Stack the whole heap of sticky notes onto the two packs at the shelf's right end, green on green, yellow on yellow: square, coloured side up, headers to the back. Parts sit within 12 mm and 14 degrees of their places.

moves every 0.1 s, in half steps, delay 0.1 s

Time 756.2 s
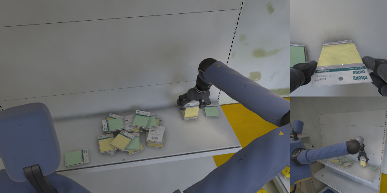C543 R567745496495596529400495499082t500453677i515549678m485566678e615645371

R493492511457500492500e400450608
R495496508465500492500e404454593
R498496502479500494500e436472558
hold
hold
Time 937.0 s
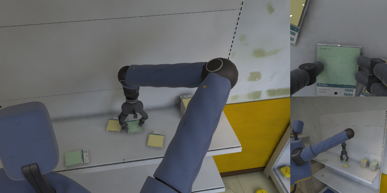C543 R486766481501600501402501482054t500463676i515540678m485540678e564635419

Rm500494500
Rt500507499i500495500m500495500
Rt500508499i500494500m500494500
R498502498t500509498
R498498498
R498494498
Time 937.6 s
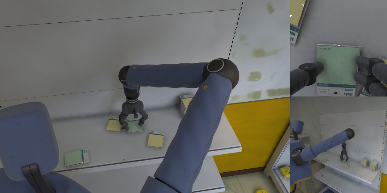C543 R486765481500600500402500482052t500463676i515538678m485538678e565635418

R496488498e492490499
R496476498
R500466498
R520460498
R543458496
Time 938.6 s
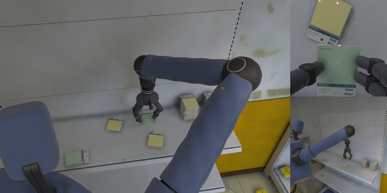C543 R508749480500600500401500484052t500464676i515538678m485538678e576625405

R609454497500502498500e550486445
R613458498498504498500e548488445
R613462500498504500500e544490448
R614468502e539494452
R616476502500504498500e537500458
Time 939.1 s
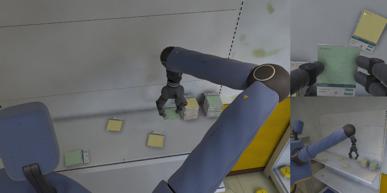C543 R539738480499600500401499487052t500464676i515538678m485538678e589620389

R614482506e532504465
R610488509500504498500e527508475
R607494513e520512484
R603498519500502498500e515514493
R596502526500504498500e505516507
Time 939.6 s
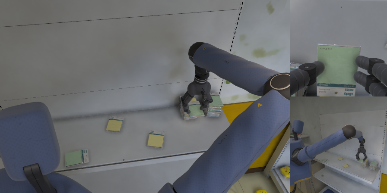C543 R570735482499600500401499489052t500464676i515538678m485538678e598621379

R587502537
R575506552
R562506565500502496500
R549508571500504496500
R537506572e457528568
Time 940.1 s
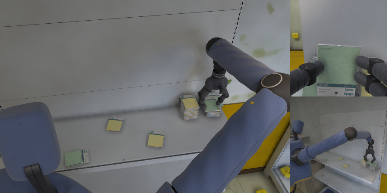C543 R592738495499600499400499492052t500464676i515538678m485538678e596625385

R527504565502502498500e457528564
R519504554e460528556
R507506529
R499508508
R496506498
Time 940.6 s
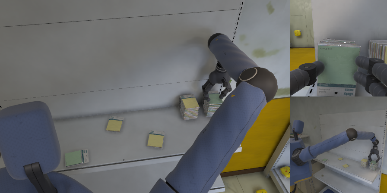C543 R598740508500600499400499493052t500464676i515538678m485538678e587630399

R496506498
hold
hold
hold
hold
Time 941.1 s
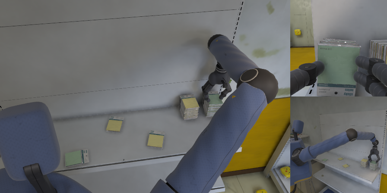C543 R598741508500600500400500493052t500464676i515538678m485538678e587631399

hold
hold
hold
hold
hold
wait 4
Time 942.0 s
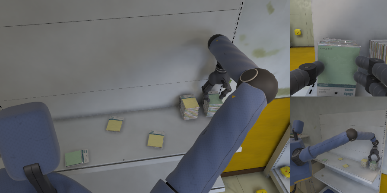C543 R598741508500600500400500493052t500464676i515538678m485538678e587631399

hold
hold
hold
hold
hold
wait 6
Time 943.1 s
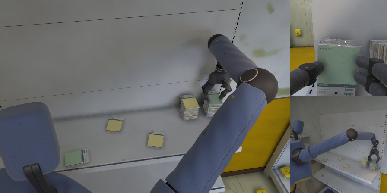C543 R598741508500600500400500493052t500464676i515538678m485538678e587631399

hold
hold
hold
hold
hold
hold
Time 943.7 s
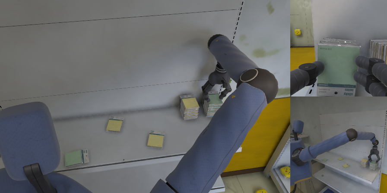C543 R598741508500600500400500493052t500464676i515538678m485538678e587631399

hold
hold
hold
hold
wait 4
R496500498
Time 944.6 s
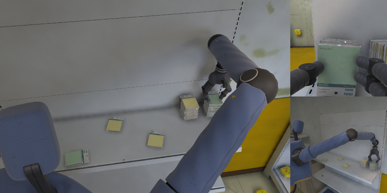C543 R598741508500600500400500493052t500464676i515538678m485538678e587631399

R496498498t500506499i500495499m500495499
R496494498t500499500i500499500m500499500
R494488497t500494501i500503500m500503500
R494480497t500493501i500504500m500504500
R496474498
R496468498
R492464495
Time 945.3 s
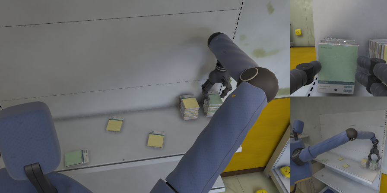C543 R598738508500600500400500493061t500457677i515541678m485541678e587630398

R477468488500502500500
R460478476500504500500
R444488462500506500500
R430494455500506500500e517488476
R421504450498506500500e516492478
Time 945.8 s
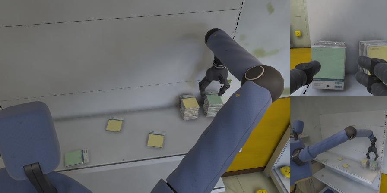C543 R591732504500600500400500496062t500457677i515542678m485542678e589625393

R413510447498506500500e520500478
R409518442500506502500e522504478
R406522440500508502500e522510482
R402528438500508502500e519516490
R402536438498508502500e514520497
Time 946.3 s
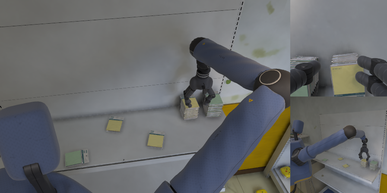C543 R569736490501600501400501502062t500457677i515542678m485542678e594623385

R402542438498506502500e512522501
R400544437498506502500e509524507
R402544440500508502500e507524511
R404546440500508502500e502526516
R407546442498506502500e498528522
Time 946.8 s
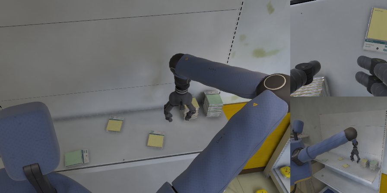C543 R543747474501600500400501509062t500457677i515542678m485542678e597626385

R411546443498506502500e495530526
R419540449500506502500e493526525
R427538452500506502500e491524525
R438530459500504502500
R451524469500504502500
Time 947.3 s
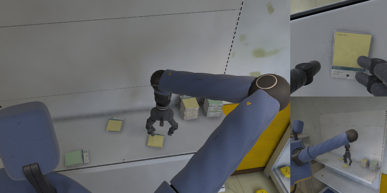C543 R521759460501600500401501515062t500457677i515542678m485542678e594632392

R472518483
R489518493
R498516498
R498512498
hold
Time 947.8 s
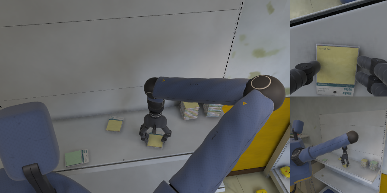C543 R515765456500600500401500517062t500457677i515542678m485542678e593636396

hold
hold
R498502500500500500500
Rt500504500i500496500m500496500
R496500498t500512500i500488500m500488500
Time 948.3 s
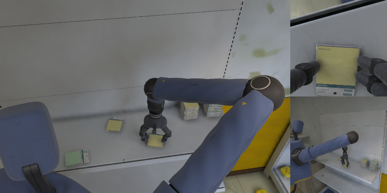C543 R515766456501600500401501517063t500457677i515542678m485542678e593636396

R496498498t500512500i500501500m500501500
Rt500501500i500499500m500499500
R498502500t500504498i500496499m500496499
Rt500507498i500491499m500491499
R498500500t500511497i500489498m500489498
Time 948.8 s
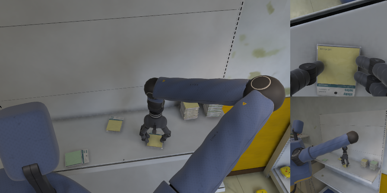C543 R515765456500600500401500517053t500463677i515539678m485539678e593636396

R498498498
R498496498
R498490498
R496484500
R496476500
R498468500e497480492
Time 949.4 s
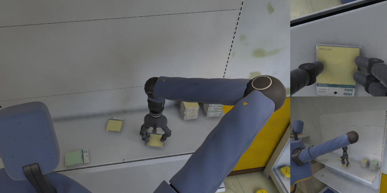C543 R515764456500600500401500517052t500463677i515537678m485537678e593635395

R514456516500496500500
R533446534500492500500
R549438549498490500500
R560436560500488498500
R567436569500486498500e493470485
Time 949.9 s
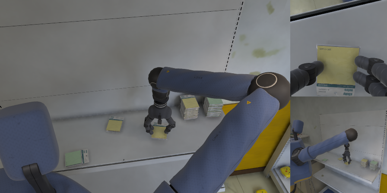C543 R522752463500600500401500512052t500463677i515537678m485537678e594629391

R573442574500486498500e489474493
R574446578500486500500e488482501
R576460578500486500500e485490509
R576474578502486498500e482496516
R575486574502486498500e479504526
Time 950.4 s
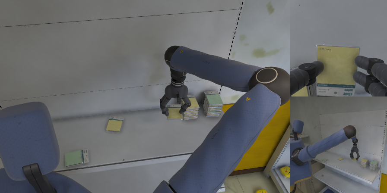C543 R542738483499600499400499499052t500463677i515537678m485537678e591622389

R569496569502486498500
R564504565502486498500
R555508554502488496500
R540510542502492496500
R520510522502496498500
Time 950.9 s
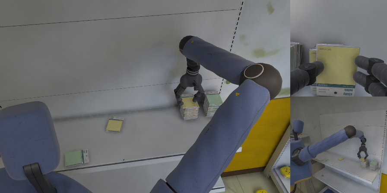C543 R561738501499600499401499486052t500463677i515537678m485537678e586624396

R504510504
R496508498
R494506497
hold
hold
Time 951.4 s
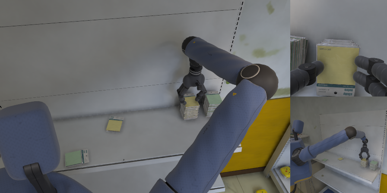C543 R564741504500600500401500484052t500463677i515537678m485537678e585627398

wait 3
R498498498t500507498i500494499m500494499
R496494498t500500499i500501500m500501500
R496488498t500494500i500504500m500504500
R496480498t500494500i500505500m500505500
R496474498e488488503
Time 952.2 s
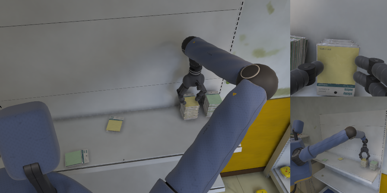C543 R564740504500600500401500484054t500461676i515538678m485538678e585626398

R496466498
R492462497
R473470493500502500500
R451482489500504500500
R427492484500506498500
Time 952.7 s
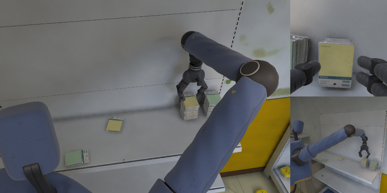C543 R562733503499600500401500485062t500457676i515542678m485542678e583622396

R413500483498506498500
R400508480498508500500e482506522
R392516477500508500500e482508522
R386520474500508500500e479512526
R380524474500508502500e475518532
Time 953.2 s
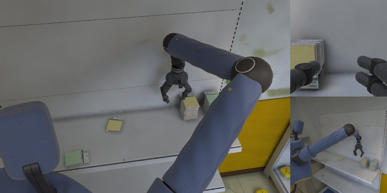C543 R539734499501600500400501491062t500457676i515542678m485542678e579621400

R380526474500510502500e472520535
R376530473500510502500e466522541
R376530473500508502500
R376532473500508500500
R378530473500510500500
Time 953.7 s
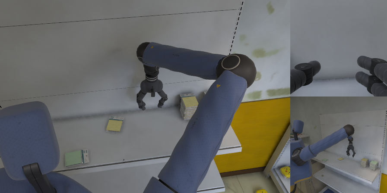C543 R508742493501600500400501500062t500457676i515542678m485542678e571625409

R380530474500510502500e447524545
R384530474500508502500
R390528477500508502500
R400526478500508500500
R410522481500506500500e446522535
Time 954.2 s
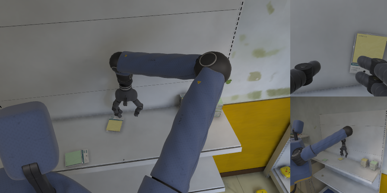C543 R476751487501600500400501509062t500457676i515542678m485542678e556630421

R421518482500506502500e453516527
R437514485500506502500
R465506490
hold
hold
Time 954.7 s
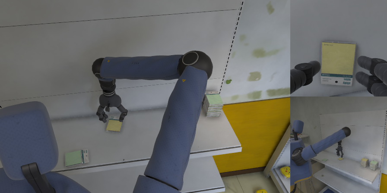C543 R459756483501600500401501514063t500457676i515542678m485542678e545634427

hold
R496510500
R494522499
R496528500
R498528498
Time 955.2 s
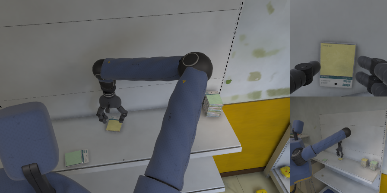C543 R459758483500600500401501514063t500457676i515542678m485542678e545636428

R498526498
R498522498
R496514498
R496510498
R496506498
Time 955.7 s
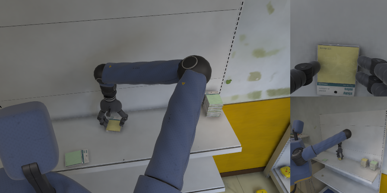C543 R459765483501600500401501514063t500457676i515542678m485542678e545640430

hold
hold
Rt500508500i500492500m500492500
Rt500511500i500488500m500488500
Rt500511500i500501500m500501500
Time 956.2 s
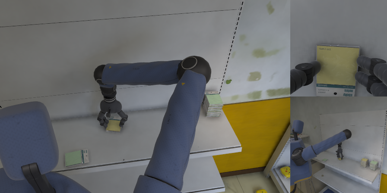C543 R459766483501600500401501514057t500460676i515539678m485539678e545641430

Rt500502500i500499500m500499500
Rt500505498i500497499m500497499
R496504500t500508498i500492499m500492499
Rt500509498i500492499m500492499
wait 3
R498502498
R498500498
R498494500
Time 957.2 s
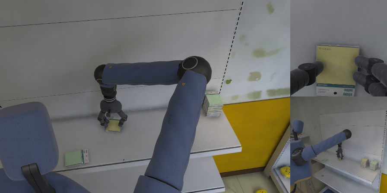C543 R459765483500600500401500514052t500462676i515537678m485537678e545641430

R496490498
R496482498
R496472498
R510466501e505474488
R532464505500496500500e520474482
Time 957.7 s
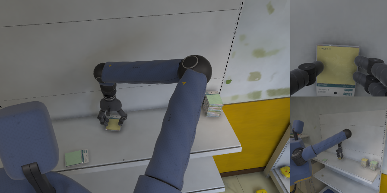C543 R459762483500600500401500514052t500462676i515537678m485537678e545639429

R556462508500494500500
R575460512500494500500
R589458515500494500500
R599460516498492500500e554476461
R605460519498490498500e552474459
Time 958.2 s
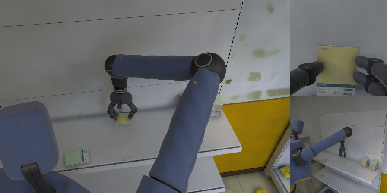C543 R475752486500600500400500509052t500462676i515537678m485537678e556632421

R608458521500490498500e553478457
R612462522500492498500e553482457
R617462520500492500500e551484457
R619466520500492500500e546486459
R618468522500490498500e540488464
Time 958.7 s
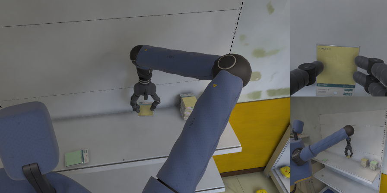C543 R506743491500600500400500500052t500462676i515537678m485537678e571625409

R616472522500490498500e533492469
R616476524500492498500e529496473
R610480523500492498500e524500478
R606484523500492498500e520502484
R598494520500492498500e515506489
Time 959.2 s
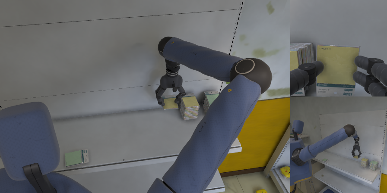C543 R538736497499600500400499492052t500462676i515537678m485537678e581622399

R590498519500492498500e513510495
R578500520502492498500e506510503
R564502521500494498500
R541504516
R515508508
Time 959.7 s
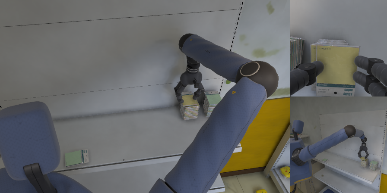C543 R562736503499600499401499485052t500462676i515537678m485537678e584623397

R498508500502500498500
R496506498
R496502498
hold
hold
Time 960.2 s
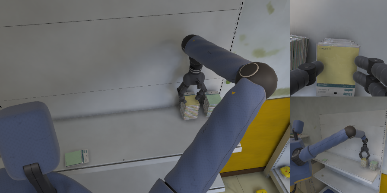C543 R564739504500600500401500485052t500462676i515537678m485537678e584625398

hold
R496496498t500506499i500496499m500496499
R496494498t500499500i500501500m500501500
R496488498t500495500i500505500m500505500
R496480500t500494500
R494474499i500504500m500504500
R494468497
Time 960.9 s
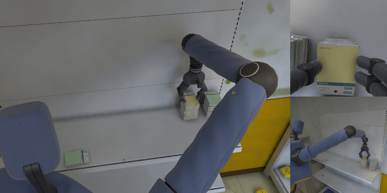C543 R564737504500600500401500485059t500459676i515540678m485540678e584624397

R492464495500498500500
R477466488500492500500
R458474478500486500500
R437482467500480498500
R423490462500476498500e490482497
